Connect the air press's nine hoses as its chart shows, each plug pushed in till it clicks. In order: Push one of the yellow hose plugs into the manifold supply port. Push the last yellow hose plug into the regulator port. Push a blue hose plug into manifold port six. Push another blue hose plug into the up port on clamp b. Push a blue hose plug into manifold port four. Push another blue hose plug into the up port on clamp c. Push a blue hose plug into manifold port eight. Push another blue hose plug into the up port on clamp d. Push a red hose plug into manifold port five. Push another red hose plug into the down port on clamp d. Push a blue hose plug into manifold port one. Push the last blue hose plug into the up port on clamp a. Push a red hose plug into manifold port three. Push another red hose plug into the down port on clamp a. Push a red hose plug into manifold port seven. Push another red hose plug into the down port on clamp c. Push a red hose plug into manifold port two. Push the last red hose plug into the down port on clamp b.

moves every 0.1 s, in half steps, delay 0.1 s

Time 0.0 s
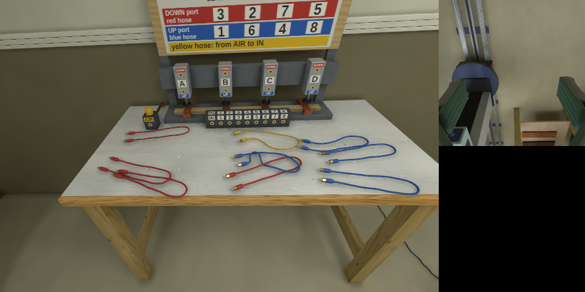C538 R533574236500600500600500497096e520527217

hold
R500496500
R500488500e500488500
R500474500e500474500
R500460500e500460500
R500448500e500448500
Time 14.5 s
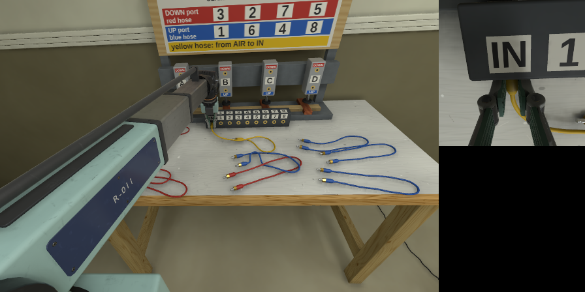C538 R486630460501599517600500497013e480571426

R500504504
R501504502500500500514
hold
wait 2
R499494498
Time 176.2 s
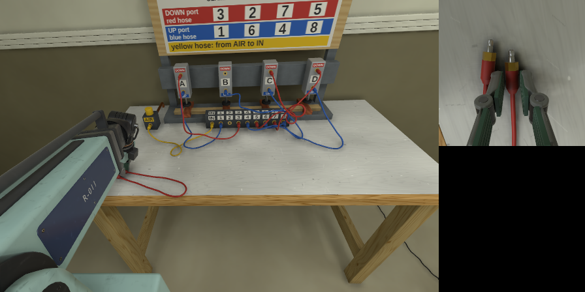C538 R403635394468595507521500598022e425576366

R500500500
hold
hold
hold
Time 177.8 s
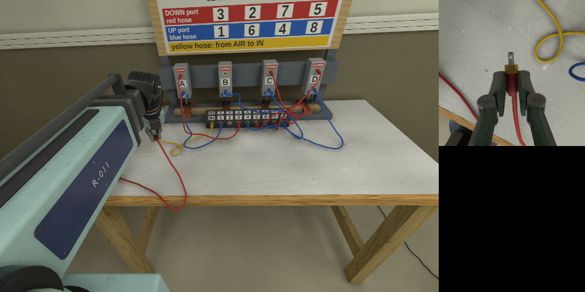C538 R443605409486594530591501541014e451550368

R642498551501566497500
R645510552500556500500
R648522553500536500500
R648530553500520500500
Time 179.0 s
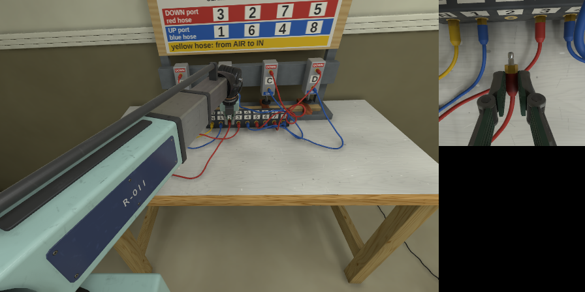C538 R506620449501595533600500497014e497566408

R499558516
hold
hold
hold
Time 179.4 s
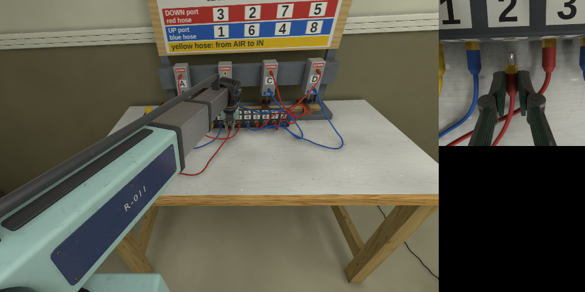C538 R506629452501594533600500497014e497572410

hold
R502500508
R502502517
R503502523
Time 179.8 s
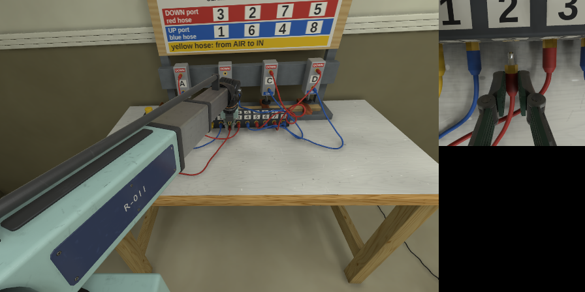C538 R506629453501594533600500497014e497572411

R501500524
R500498522
R500500522
R500500527
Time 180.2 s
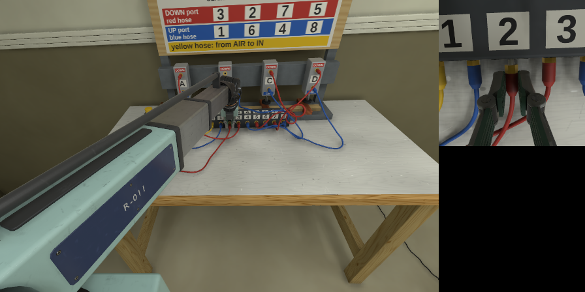C538 R507630457501595532600500497014e498572416

R501500529
R501500524
hold
R501500506
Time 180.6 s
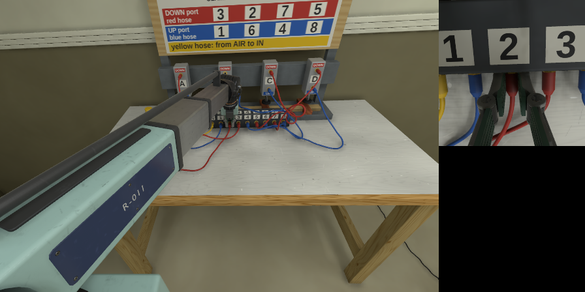C538 R507629459501595531600500497014e498572418

R500500500
R501500497
hold
R499500498
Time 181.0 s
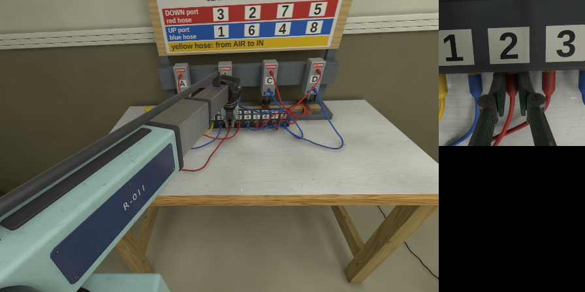C538 R507630459501594533600500497014e498572417

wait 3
R499500498500500500514
R499500498500500500513
hold
hold
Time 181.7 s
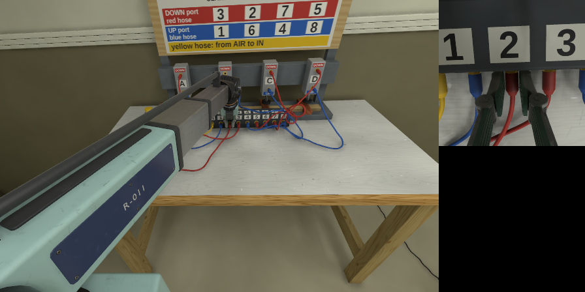C538 R507630459501594533600500497025e498573417

R501496497
R496472488500496500500
R489444474500488500505
R459422451500470500500
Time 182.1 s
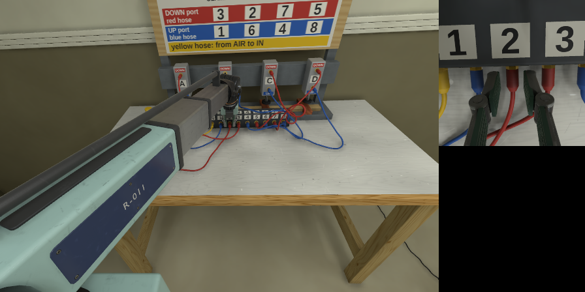C538 R506625457500594533600500500027e497569415

R430418432503454501500
R399432419503442501500
R382448414504436503500
R373462414504434503500
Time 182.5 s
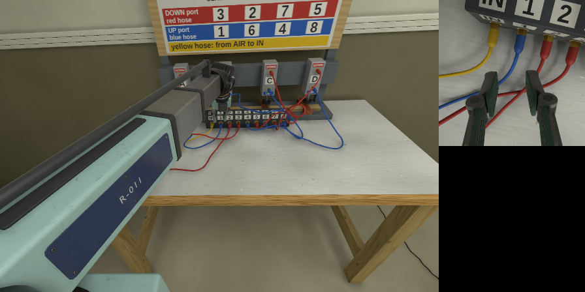C538 R490612443489594533595500532032e488558401

R371466413504434503500
R368472412504434503500
R368478412504434503500
R368492412502434504500
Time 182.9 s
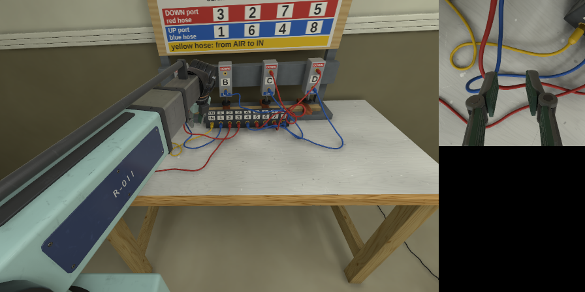C538 R466607427476593527574499568032e474553388

R368504412502434504500
R370520411500432504500
R370530411500432504500
R373538412500434504500
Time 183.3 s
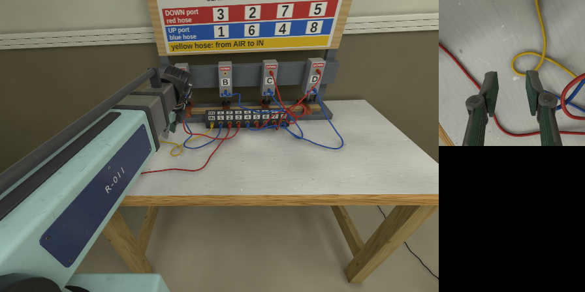C538 R442609411465592515539500592032e459556378

R373542412500434504500
R373544414500434504500
R378550418498436505500
R397556433498446505500
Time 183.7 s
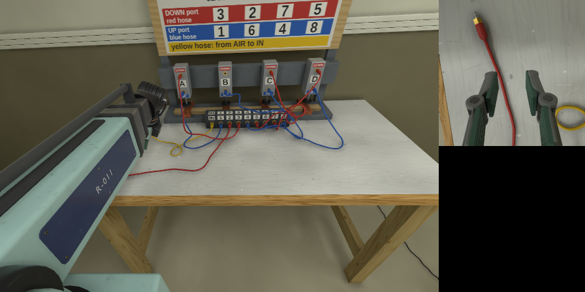C538 R419617395459591500499500600032e442563371

R421560455500458504500
R454542476499476503500
R480522492
hold
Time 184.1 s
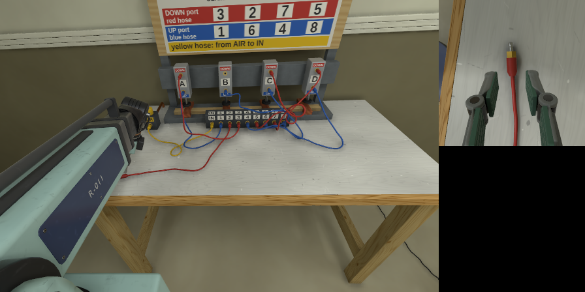C538 R409625389459591491480500598032e434569369

R500500500500500500500
hold
R500500500
hold
R493510499500498500500
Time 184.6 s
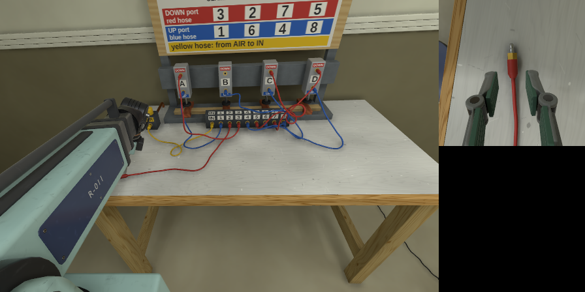C538 R409625389459591491480500598032e434569369

R480528497
R475540495
R478544496
R486536498
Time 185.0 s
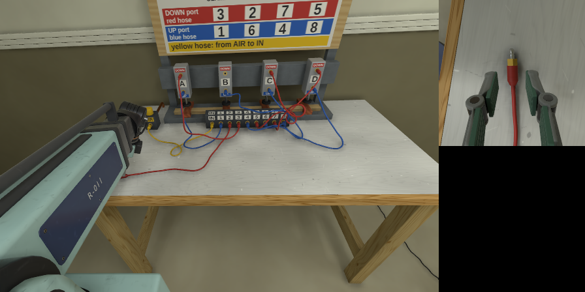C538 R405630388459591491479500598032e431574369

R493526499
R497516499
hold
R500502500500500500468
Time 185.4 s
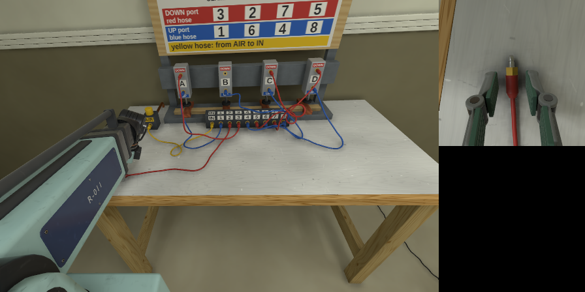C538 R404635388459591491479500598032e430577369

hold
hold
hold
hold
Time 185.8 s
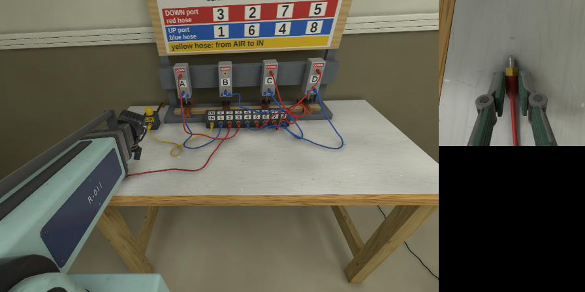C538 R404635388459591491479500598013e430578369

hold
hold
hold
R500468500500504500500
R504434503500512500500
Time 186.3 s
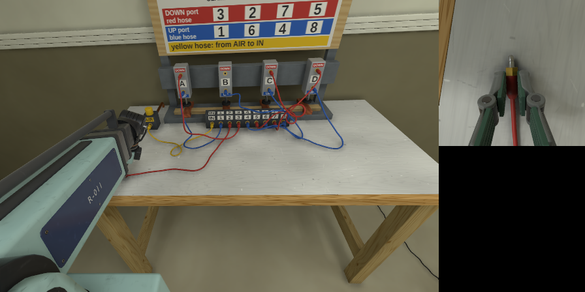C538 R404634388459591491480500598013e430576369

R513396509500528500500
R528378520500542500500
R557380538500552500500
R584396556501556502500
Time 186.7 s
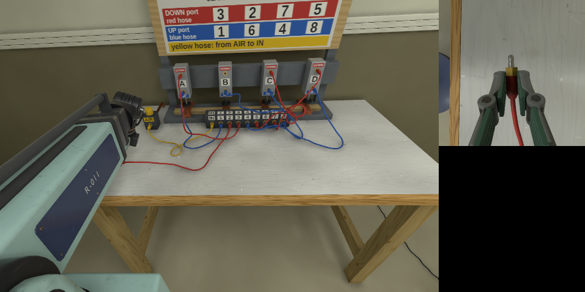C538 R409614392458591501502500600013e434560366

R608422571501558502500
R621442580500558500500
R627452583500558500500
R630456584500558500500
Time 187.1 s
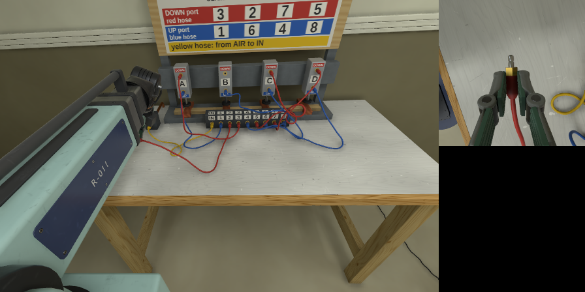C538 R429601405460590515537500593013e450550371

R630456584500558500500
R630456584501558497500
R630456584501558497500
R630456584501558497500
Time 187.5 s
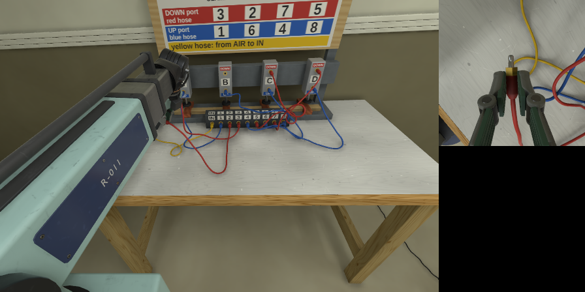C538 R453593420469591528567500574013e466543380

R630456584500558500500
R629456583500558500500
R629456583500558500500
R627456583502558499500
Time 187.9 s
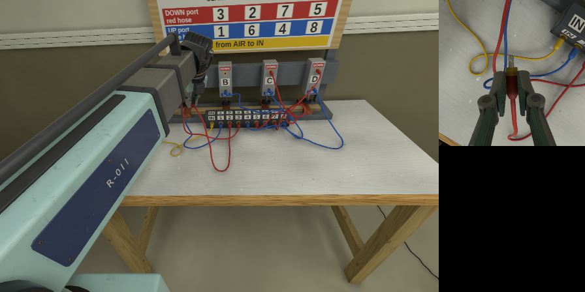C538 R474586433479591536587501549013e477538388

R622458591502558499500
R613462600501556497500
R595472616499552498500
R571480628499544498500
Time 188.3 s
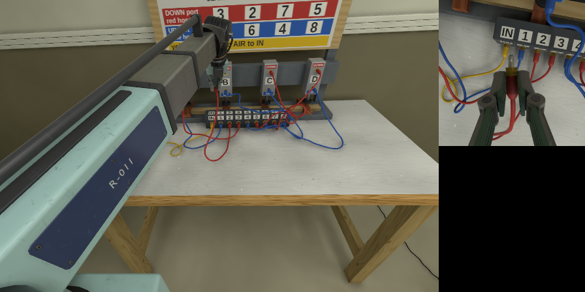C538 R497578453495591542599500511013e492530406

R542490622500530500500
R518498603502516499500
R505500563
R500500527
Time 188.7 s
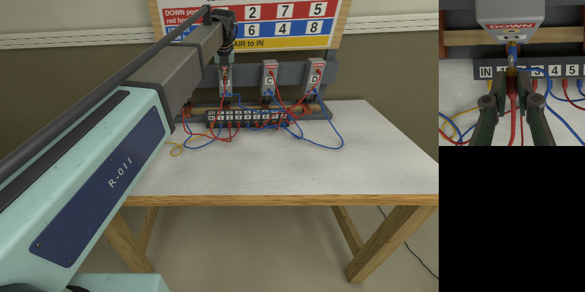C538 R503577472501591542600500497013e495528425

hold
hold
hold
hold
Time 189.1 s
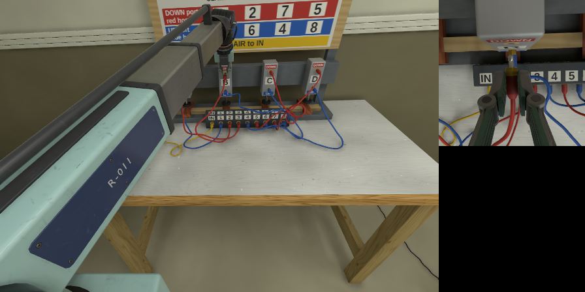C538 R503577473501590543600500497013e494528425

hold
hold
hold
hold
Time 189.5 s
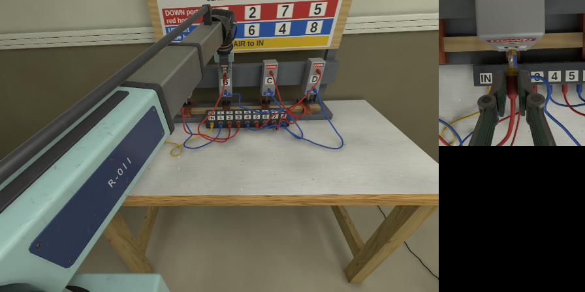C538 R503577473501591542600500497013e494528425

hold
hold
R503500510
R503502519
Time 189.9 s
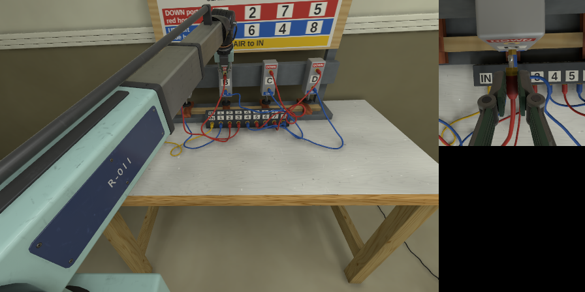C538 R503577473501591542600500497013e495528425

R503502523
R501500524
R500500522
R501500524
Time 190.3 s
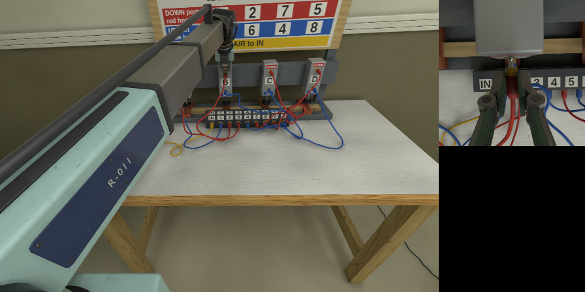C538 R503577477501591542600500497013e495528430

R500500527
R501500529
R500502527
R501502520
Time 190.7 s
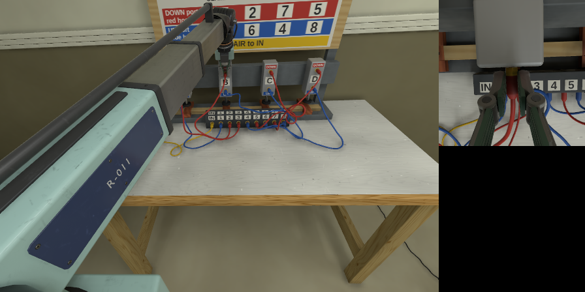C538 R503577480501591541600500497013e495528432

R500502509
R500502500
hold
hold
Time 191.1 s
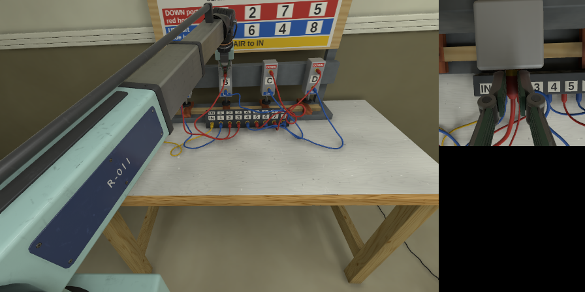C538 R503577480501591542600500497013e495528433

R501500502498500501500
hold
hold
hold
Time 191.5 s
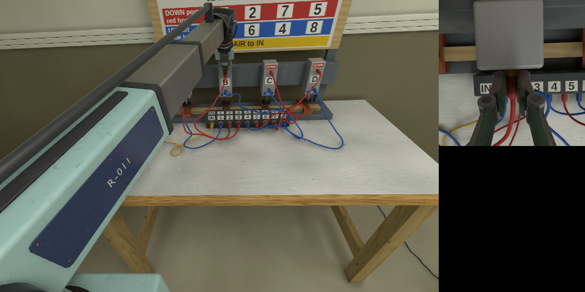C538 R503577480501591541600500497013e495528433

R500500500
hold
hold
hold
R500500500500500500514
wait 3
R501496497
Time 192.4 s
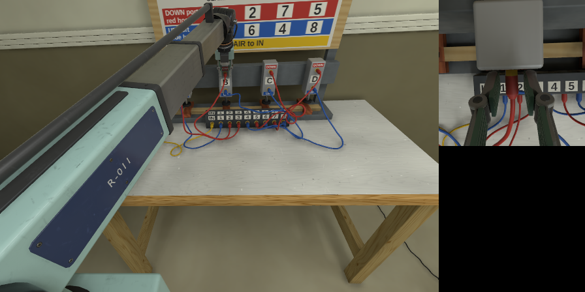C538 R503577480501591542600500497027e495528432

R499476485502500499500
R498452465502500499533
R497434432
R498430403
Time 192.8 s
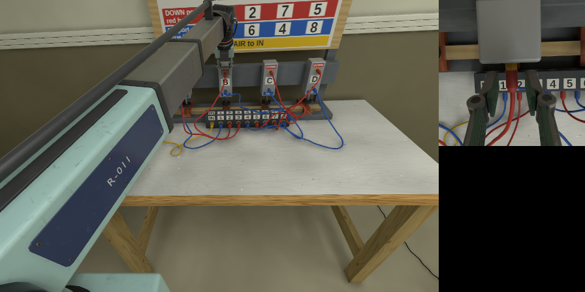C538 R503572476501591542600500497049e495522427

R498444380
R496460377
R498478394
R498488420
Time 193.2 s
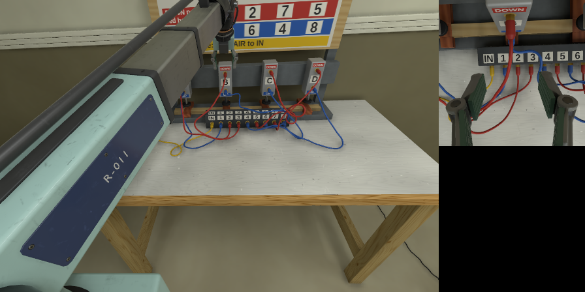C538 R503562455501591543600500497060e494515406

R498496456
hold
R501500497
hold
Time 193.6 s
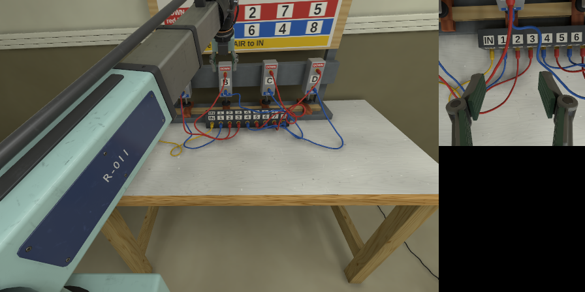C538 R502561447501591542600500497060e493515400

hold
hold
hold
hold
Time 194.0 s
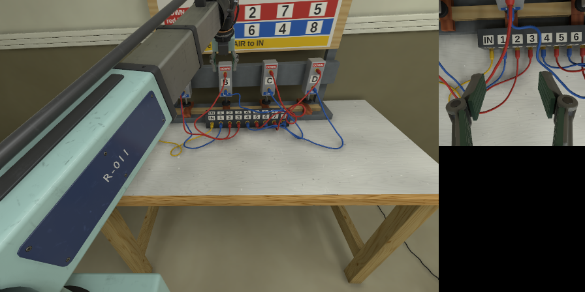C538 R502561447501591542600500497060e493515400

hold
hold
hold
hold
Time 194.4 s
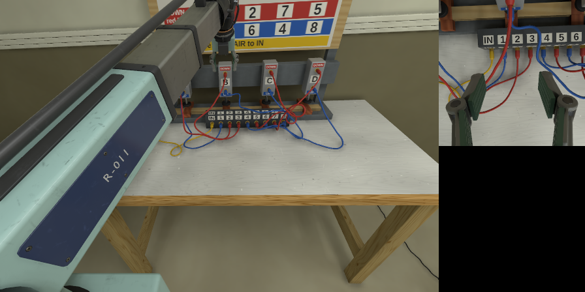C538 R502561447501591542600500497060e493515400

done
